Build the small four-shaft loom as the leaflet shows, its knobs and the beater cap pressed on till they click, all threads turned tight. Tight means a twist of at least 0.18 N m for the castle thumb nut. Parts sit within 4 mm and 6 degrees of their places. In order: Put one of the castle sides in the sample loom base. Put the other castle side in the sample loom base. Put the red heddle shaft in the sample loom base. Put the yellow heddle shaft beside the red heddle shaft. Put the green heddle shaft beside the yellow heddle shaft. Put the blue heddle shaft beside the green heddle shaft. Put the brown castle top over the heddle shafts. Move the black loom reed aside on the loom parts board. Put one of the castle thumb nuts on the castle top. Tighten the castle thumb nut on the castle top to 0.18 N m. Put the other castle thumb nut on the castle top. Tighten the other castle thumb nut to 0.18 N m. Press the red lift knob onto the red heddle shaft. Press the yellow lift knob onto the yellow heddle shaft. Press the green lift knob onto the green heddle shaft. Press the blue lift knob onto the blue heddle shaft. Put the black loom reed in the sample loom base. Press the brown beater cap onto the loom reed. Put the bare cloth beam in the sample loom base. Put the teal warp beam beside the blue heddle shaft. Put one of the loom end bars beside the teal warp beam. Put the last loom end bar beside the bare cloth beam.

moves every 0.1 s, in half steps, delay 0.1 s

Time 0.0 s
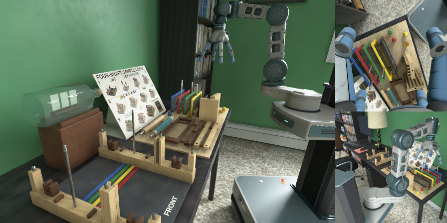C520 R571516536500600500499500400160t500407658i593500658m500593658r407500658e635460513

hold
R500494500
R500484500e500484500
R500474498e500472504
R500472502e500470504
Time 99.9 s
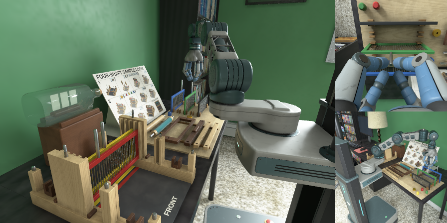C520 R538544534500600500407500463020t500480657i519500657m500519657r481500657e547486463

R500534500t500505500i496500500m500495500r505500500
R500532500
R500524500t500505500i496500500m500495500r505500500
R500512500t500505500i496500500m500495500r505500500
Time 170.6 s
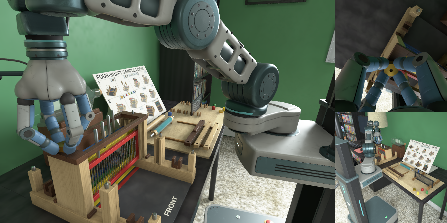C520 R450543331501600499570500572019t500481656i519500656m500519657r481500657e508487348

R500498500500602500500t500525485i462500473m501462472r538500471
R500498500500580500500t500509496i486500493m500486493r515500493
R500496500500554500500t500499500i501500500m500501500r499500500
R500498502500528500500t500497500i503500500m500503500r497500500
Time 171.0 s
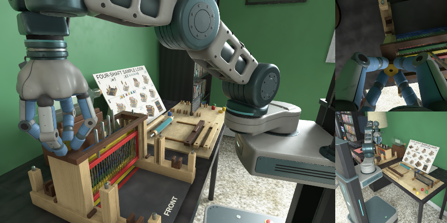C520 R450543331501600499599500515021t500480657i520500657m500520657r480500658e508487348

Rt500495500i504500500m500504500r495500500
Rt500491500i509500500m500509500r490500499
hold
R500500500t500496500i505500500r495500500
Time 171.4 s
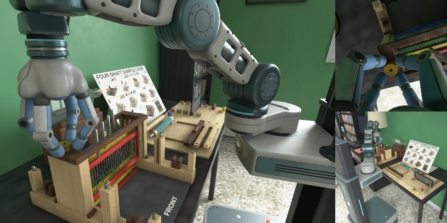C520 R450543331500600499600500507035t500472657i527500657m500526657r473500657e508487348

Rm500502500
hold
R500500500500478500500
R500500500500436500500
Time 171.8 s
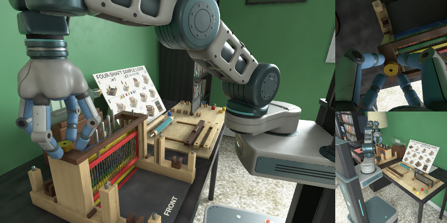C520 R450543331500600499600500509041t500470657i530500657m500530658r470500658e509487348

R500498500500404500500
R500498500498394500500
R500500500498394500500
R500500500498394502500
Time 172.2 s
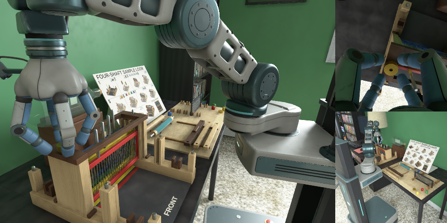C520 R450542331501600499572500569041t500470657i530500657m500530658r470500658e508486348

R500500502500394502500
R500500502500394502500
R500500500500394500500
R500500500498394500500
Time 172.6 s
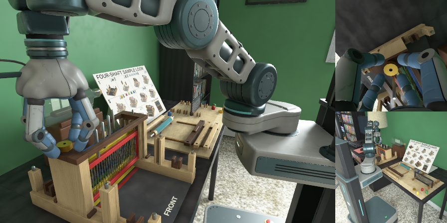C520 R450543331500600499503501600041t500470657i530500657m500530658r470500658e508486349

R500500500498394500500
R500500500498394502500e498500500
R502500500500394502500
R502500500500394500500
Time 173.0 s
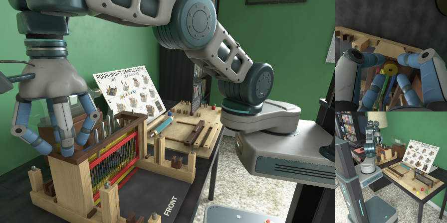C520 R450542331500600499432501573041t500470657i530500657m500530658r470500658e508487350

R500500502500392500500
R500500502498394500500
R500500500498394502500
R500500502500394502500
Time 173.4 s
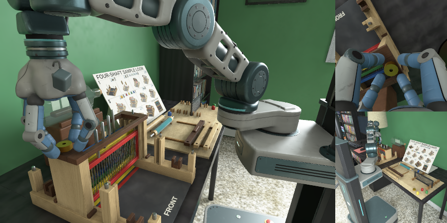C520 R450543331501600499400501503041t500470657i530500657m500530658r470500658e507486352

R500500502500394500500
R500498500500394500500
R500498500498394500500
R500500500498394500500e501502522
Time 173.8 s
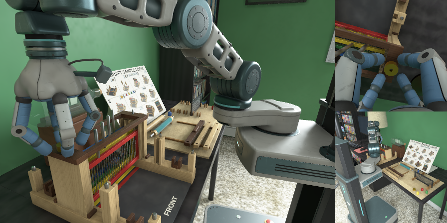C520 R450542331501600499427500432041t500470657i530500657m500530658r470500658e507486356

R500500500498394502500
R500500500498396502500
R500498502498396502500
R500498500498394500500
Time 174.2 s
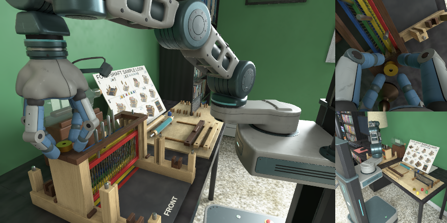C520 R450543332501600499496499400041t500470657i530500657m500530658r470500658e508487362

R500500498500394500500
R500500500498396502500
R500498500498396502500e501506522
R500498502498396500500
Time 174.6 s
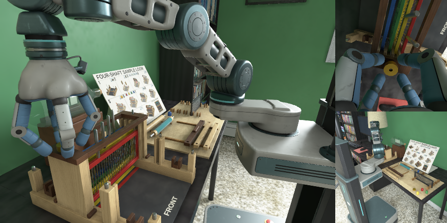C520 R450543331501600499568499427041t500470657i530500657m500530658r470500658e508487368

R500500500498408500500t500511500i489500500m500488500r512500500
R498500502498434500500
R500498502498462500500t500511500i489500500m500488500r513500500
R500498498500484500500t500503499i495500498m500494497r506500497
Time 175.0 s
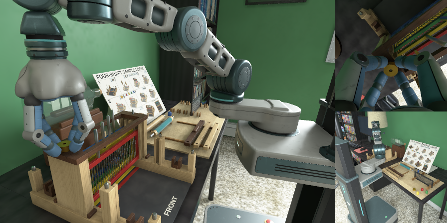C520 R450543332501600499597499477024t500479658i522500657m500522658r478500658e508488372

Rt500515491i477500486m500475485r525500484
Rt500526482i462500471m500460469r541500468
Rt500523485i466500476m500465475r536500475
Rt500521487r534500476
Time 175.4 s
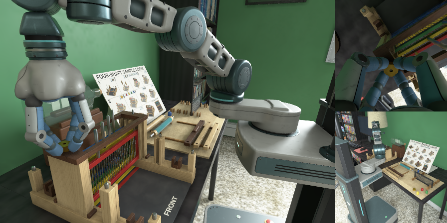C520 R450543332501600499598499481020t500481656i519500656m500519657r480500657e507489372

hold
R500494500i468500478
R500492500
Rt500523486i466500475m500464473r536500473
R500492500498500502500t500526484i462500471m500460469r540500469
Rt500529480i458500465m500457463r544500463
Rt500530479i457500463m500455461r545500461
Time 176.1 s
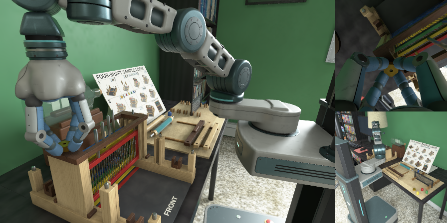C520 R450543332501600499598499481019t500481656i519500656m500519657r481500657e507489373

R500492500500506500500
R500492500500542500500
R500492500500584500500
R500492500500604500500
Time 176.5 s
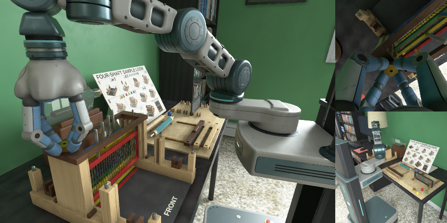C520 R450543331501600499592498461019t500481655i519500656m500519657r481500657e507489372

R500492500502608500500e504482465
R500492500502608500500
R500492500502608500500
R500492500502608500500
